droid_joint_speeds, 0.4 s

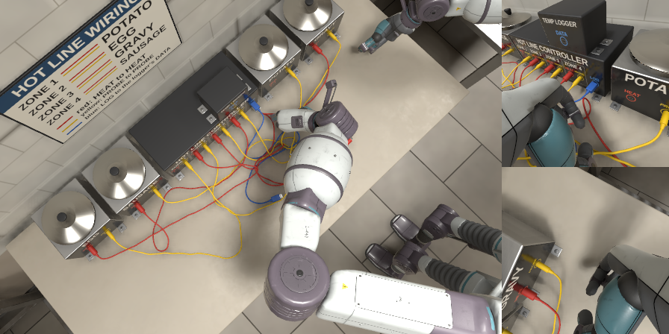R joints 82 58 -78 100 -94 57 -45, 726 -196 88, 20 87 -45, 5 -47 -88, 14, tips 24 34 133, 26 83 135, 9 54 93. L joints 111 36 -117 106 -131 69 -39, 739 98 70, 13 -34 -93, -66 -73 18, 14, tips 24 -34 134, 26 -82 136, 9 -54 93. Torso joints 501. Base. Camera 571 450 1260, 13 -12 -98, -73 -68 -2

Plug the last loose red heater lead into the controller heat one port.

[0.00, 0.00, 0.00, 0.00, 0.00, 0.00, 0.00, 0.88, 0.000, 0.000, 0.000, 0.000, 0.000, 0.000, 0.000, 0.000, 0.000, 0.11, 0.65, -0.36, 0.40, -0.73, -0.89, -0.83, 0.88, 0.000, 0.000, 0.000, 0.000, 0.000, 0.000, 0.000, 0.000, 0.000, 0.000, 0.000, 0.000, 0.000]
